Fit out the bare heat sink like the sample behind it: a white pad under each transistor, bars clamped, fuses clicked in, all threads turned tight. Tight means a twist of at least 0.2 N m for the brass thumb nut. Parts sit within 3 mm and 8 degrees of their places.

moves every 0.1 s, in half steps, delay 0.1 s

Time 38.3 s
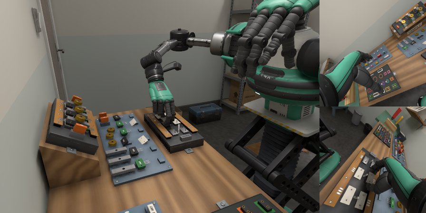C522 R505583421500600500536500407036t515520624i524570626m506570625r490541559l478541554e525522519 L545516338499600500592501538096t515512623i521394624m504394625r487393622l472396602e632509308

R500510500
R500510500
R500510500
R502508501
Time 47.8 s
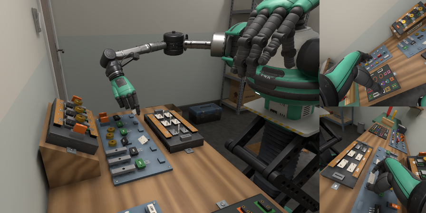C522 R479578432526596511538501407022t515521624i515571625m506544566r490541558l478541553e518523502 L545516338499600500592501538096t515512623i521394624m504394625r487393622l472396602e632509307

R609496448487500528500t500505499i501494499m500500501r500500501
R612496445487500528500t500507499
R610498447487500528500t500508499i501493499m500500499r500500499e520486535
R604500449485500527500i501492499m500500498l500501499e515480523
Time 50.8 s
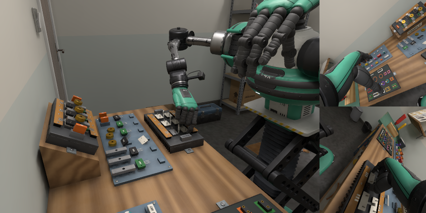C522 R521586410485599493538499407023t515520625i515572625m506544567r490541560l478540554e524520517 L545516338499600500592501538096t515512623i521394624m504394625r487393622l472396602e632509308

Rt500497500i500502500
Rt500495500i500504500
Rt500495500
Rt500495500
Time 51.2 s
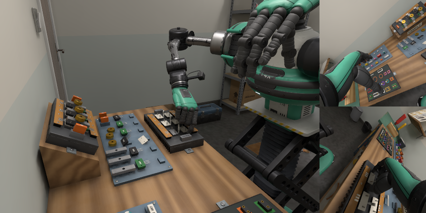C522 R521586410485599493538499407028t515517624i515576625m506544566r490541559l478540554e524520517 L545516337499600500592501538096t515512623i521394624m504394625r487393622l472396602e632509308

hold
Rt501498500
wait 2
R500482500i500501500m500500502r500500502l501500502
R496466499501500498500m500500505
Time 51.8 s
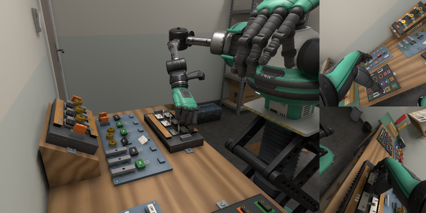C522 R521586410486599493538499407032t515513624i515577625m506544566r490541559l478540554e524520517 L545516338499600500592501538096t515512623i521394624m504394625r487393622l472396602e632509308

R467454493505498491500t499501500i500501500m500500506l500500502
R435456484511496481500t499502500m500500505r500500502l500500502
R407470477515492470500e467498428
R393488472517492465500i500501500r500500502l500500502e462508402
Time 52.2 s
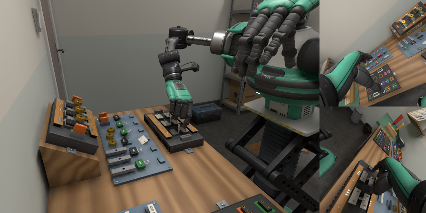C522 R515578409492600497539500408032t515514624i515578625m506544572r490541562l478540556e522519513 L545516338499600500592501538096t515512623i521394624m504394625r487393622l472396602e632509308

R395498472516492466500m500500501r500500502e467516394
R407502477513494469500r500500502l500500502e475520390
R417502480512496473500r500500502
R434508486510496479500
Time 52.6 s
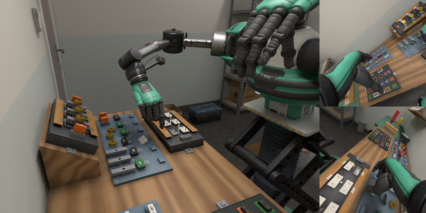C522 R496577403517598508545500411031t515515624i515578625m506544574r490541564l478540558e516522492 L545516337499600500592501538096t515512623i521394624m504394625r487393622l472396602e632509308

R448518490509496484500r500499501l501499501
R454524493507498485500r500499501
R467528496506498487500
R490538502
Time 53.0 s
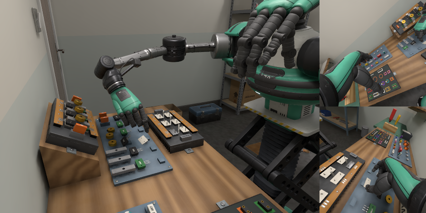C522 R485579401531594515547498412031t515515624i515579625m506544574r490540566l479539560e516527470 L545516338499600500592501538096t515512623i521394624m504394625r487393622l472396602e632509308

R506544508503500500500
R509534511
R506520505
hold
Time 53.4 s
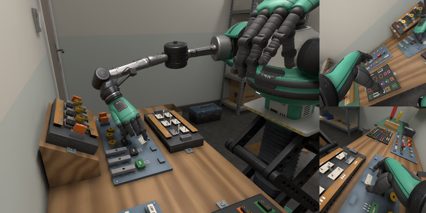C522 R485587402534592517548498412031t515515624i515579625m506544574r490540566l479539560e517532466 L545516338499600500592501538096t515512623i521394624m504394625r487393622l472396602e632509308

R501502498
hold
hold
hold
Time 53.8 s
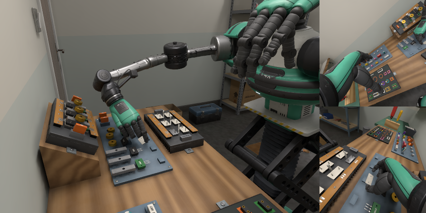C522 R485588402534592517548498412031t515515624i515579625m506544574r490540566l479539560e517532466 L545516337499600500592501538096t515512623i521394624m504394625r487393622l472396602e632509308

hold
R503504503503500497500
R507510504505502497500
R509514505
R507514504
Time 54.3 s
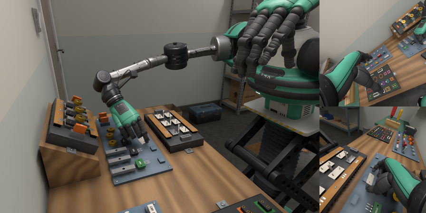C522 R486589402536592518547499412031t515515624i515579625m506544574r490540566l479539560e517533466 L545516337499600500592501538096t515512623i521394624m504394625r487393622l472396602e632509308

R505512504
Rt500503500i500497500
R502504501t500505500i500495500
Ri500495500
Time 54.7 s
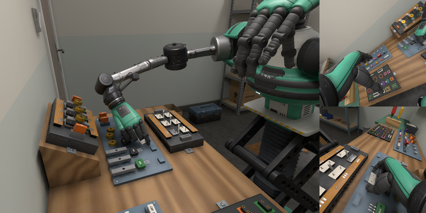C522 R487591403535592519547500412030t515516624i515578625m506544574r490540566l479539560e517534468 L545516338499600500592501538096t515512623i521394624m504394625r487393622l472396602e632509308

Rt500505500i500494500
Rt500505500i500495500
hold
Rt499505500
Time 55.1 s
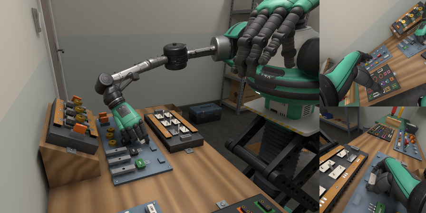C522 R487591403535592519547500412025t516518625i515571626m506544574r490540566l479539560e517534468 L545516338499600500592501538096t515512623i521394624m504394625r487393622l472396602e632509308

Rt499502500i500498500
Rt500506499i501493499m500500499r500500499l500500499
Rt500510498i501490498m500500497r500500497l501500497
hold
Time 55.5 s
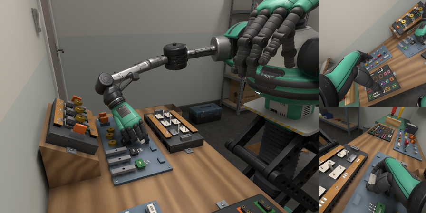C522 R487591403535592519547500412023t516518625i515569626m506544573r490540566l479539559e517534468 L545516338499600500592501538096t515512623i521394624m504394625r487393622l472396602e632509308

Rt500511498i501491498m500500497r500500497l501500497
Rm500500497r500500497l501500497
Rm500500497
Rm500500497r500500497l500500498
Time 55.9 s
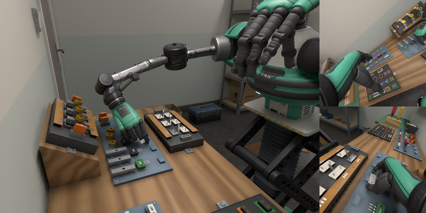C522 R487591403535592519547500412022t516519624i515569625m507544569r490540561l479539555e517534468 L545516338499600500592501538096t515512623i521394624m504394625r487393622l472396602e632509308

R503500500m500500497r500500497l500500498
R503486500
R502468501499502502500t499510499m500500497r500501498l500501498e491476516
R503454503501516511500t500507499i501494499
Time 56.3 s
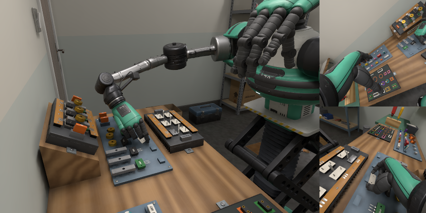C522 R487590403535592519547500412022t516519624i515569625m507544566r490540559l479539553e517533468 L545516337499600500592501538096t515512623i521394624m504394625r487393622l472396602e632509308

R507450504503532521500t500505499i501495499m500501499r499502500l500501500
R510464506501548530500m500500502l500501501
R512484507500560534500t500507499r500501501
R515498507497566537500t501508499i501493498e519448605
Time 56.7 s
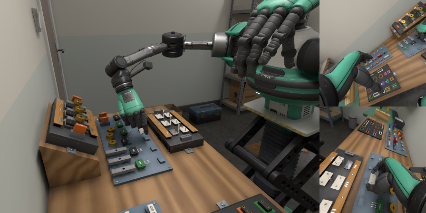C522 R487582404523597513521508403023t515519624i515569625m507544566r490542558l478541553e515524486 L545516338499600500592501538096t515512623i521394624m504394625r487393622l472396602e632509307

R517498504494566535500t501509499i501492498e526438584
R517502501490560531500t501510499i501491498m500501498r500500499l500500499
R514516499490544521500r499501498l500501499
R510528501493526512500m500501497l500501498
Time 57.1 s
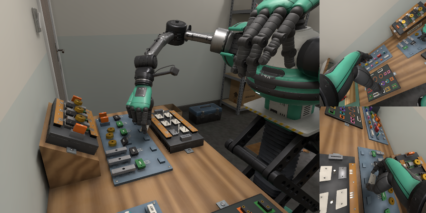C522 R489583404502600502475503403022t515520624i516569625m507544565r490542558l478541553e519512503 L545516338499600500592501538096t515512623i521394624m504394625r487393622l472396602e632509308

R504528501496512505500t501509499r500501498
R500520500t501506499i500494499r500500499
Rt501505499i500495499m500499502r500499501l501499502
Rt500505499m500499503r500499503
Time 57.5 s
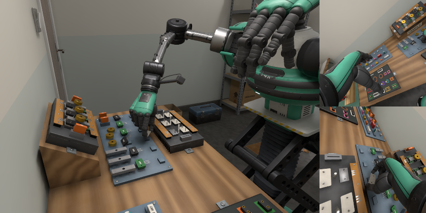C522 R489588404498600500468499405023t516519625i515569625m507545563r490543556l478542551e520511505 L545516338499600500592501538096t515512623i521394624m504394625r487393622l472396602e632509308

Rm500499504l501499503
Rr500500502
hold
hold
hold
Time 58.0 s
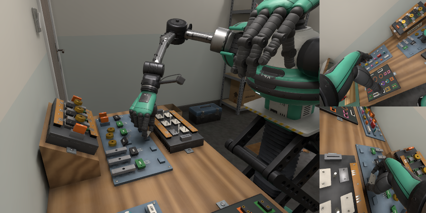C522 R489588404498600500468499405022t516519624i515569625m507544567r490542560l479541554e520511504 L545516338499600500592501538096t515512623i521394624m504394625r487393622l472396602e632509308

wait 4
R502506501
R502510501
R502514501
R500512500500500503500
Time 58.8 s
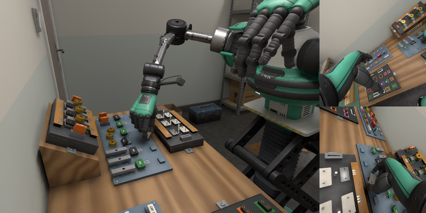C522 R489589404498600500468500405022t516519624i515569625m507544567r490542560l479541554e520512504 L545516338499600500592501538096t515512623i521394624m504394625r487393622l472396602e632509308

R500510500
R501506498t500504500i500496500
Rt500501500i500499500
Rt500499500i500501500
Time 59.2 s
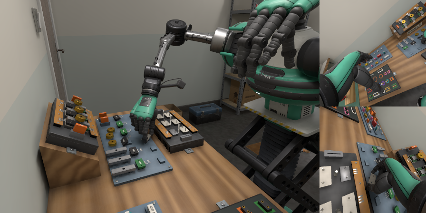C522 R489591404497600500468499405023t516519625i515570626m507544567r490542560l479541554e520512504 L545516337499600500592501538096t515512623i521394624m504394625r487393622l472396602e632509308

Rt500499500
Rt500498500i500502500
Rt500497500i500502500
Rt500495500i500507500m500500501r500500501l500500501
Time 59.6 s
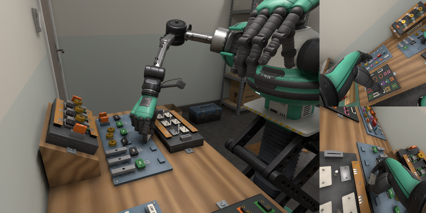C522 R489591404497600500468499405026t516517625i515572626m507544567r490542560l479541554e519512504 L545516338499600500592501538096t515512623i521394624m504394625r487393622l472396602e632509308

Rt500497500m500500504r500500502l500500502
Rt499500500m500500505l500500503
Rm500500505r500500502l500500502
Rr500500502l500500502
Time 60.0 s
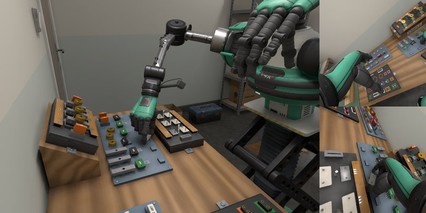C522 R489591404497600500468499405032t515514625i515578626m507544572r490542562l478540557e519512504 L545516338499600500592501538096t515512623i521394624m504394625r487393622l472396602e632509308

Rr500500502
Rr500500502
Rl500499501
Rr500499501
R500496500r500499501
R502484501l501499501e503488503
R502468501r500499501e505484504
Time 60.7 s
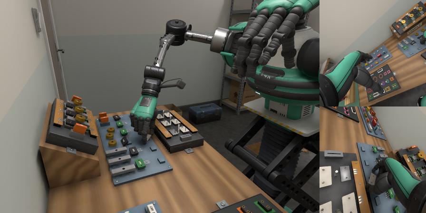C522 R489591404497600500468499405031t515515625i515578626m507544574r490541565l478539559e520512504 L545516338499600500592501538096t515512623i521394624m504394625r487393622l472396602e632509308

R500454500e506482508
R500448500e507484511
R500460500e506488508
R500474500e503494505
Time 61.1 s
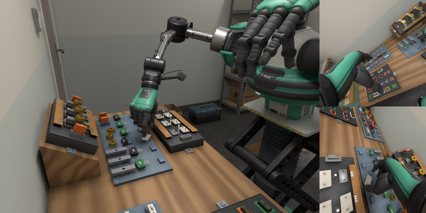C522 R489583404497600500468499405031t515515625i515578626m507544574r490540566l479539560e521509505 L545516337499600500592501538096t515512623i521394624m504394625r487393622l472396602e632509308

R500488500e502496501
Re500500500
hold
hold
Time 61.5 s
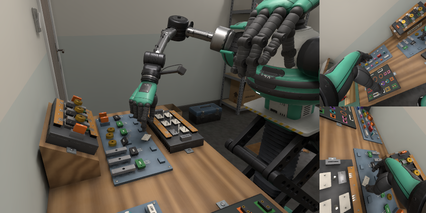C522 R489579404497600500468499405031t515515625i515578626m507544574r490540566l479539560e521508506 L545516338499600500592501538096t515512623i521394624m504394625r487393622l472396602e632509308

hold
Rt500497501i501504501m499500505
Rt500489501i503513501m499504522
Rt500480500i505522500m498526543
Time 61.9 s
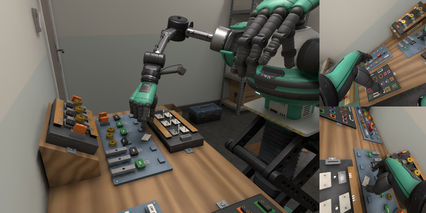C522 R489579404497600500468499405034t515513625i515581626m506543577r490540566l479539560e521508506 L545516338499600500592501538096t515512623i521394624m504394625r487393622l472396602e632509308

Rt500477498i506521498m499552544
Rt500483497i506514497m499556527
Rm502536507
Rm502517500
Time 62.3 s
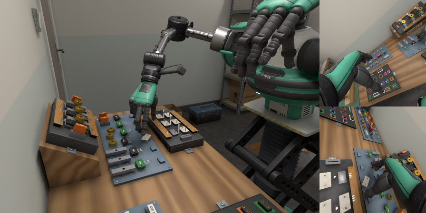C522 R489579404497600500468499405095t515489623i522602626m504596626r490540566l479539560e521508506 L545516338499600500592501538096t515512623i521394624m504394625r487393622l472396602e632509308

hold
hold
hold
Rt500510502i501498500m500495500
Rt500516502i501492500m500489500
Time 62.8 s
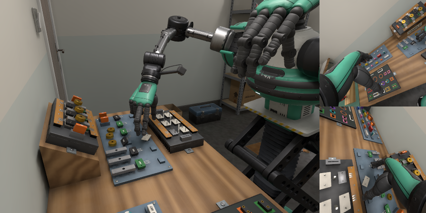C522 R489579404497600500468499405096t515488623i523601626m506606625r490540566l479539560e521508506 L545516338499600500592501538096t515512623i521394624m504394625r487393622l472396602e632509308

Rt500516501i501492499m500488500
Rt500511500m500488500
Rt500510500i500493499m500488500
Ri500489500m500488500
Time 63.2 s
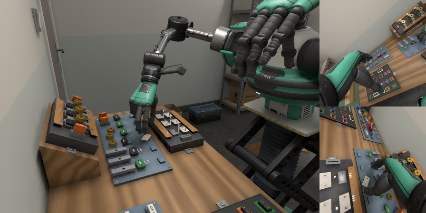C522 R489579404497600500468499405068t515507625i524591625m506589625r490540566l479539560e521508506 L545516338499600500592501538096t515512623i521394624m504394625r487393622l472396602e632509308

Rt500506500i500487500m500489500
Ri500495500m500495500
Rt500502500i500496500m500496500
Rt500503500
Rt500501500i500499500
Rt501506499i500496499m500496499r500500498l500501498
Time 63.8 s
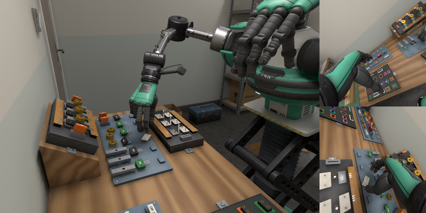C522 R489579404497600500468499405049t515514625i524578625m506578625r490540566l479539560e521508506 L545516338499600500592501538096t515512623i521394624m504394625r487393622l472396602e632509308

R497502503498498499500t500501500i500499500m500499500r500501500l500501500
R491510508500496497500m500501500r500500501
R487520510501496498500r500500501l500500501
R490532505m500501500
